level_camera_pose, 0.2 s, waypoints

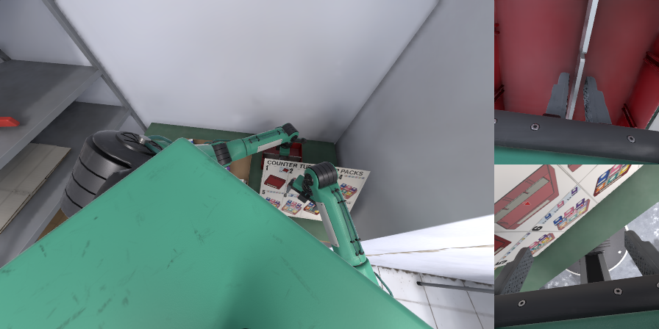R 219 647 228, 0 100 0, 77 0 -64, 110. L 200 801 539, 1 100 1, -15 1 -99, 18. Base. Camera 1658, 0 85 52, 100 0 0
R555662307500600500577500436110 L550700385501600501485501401018 B500500500

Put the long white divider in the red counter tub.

L550700385501600501485501401022
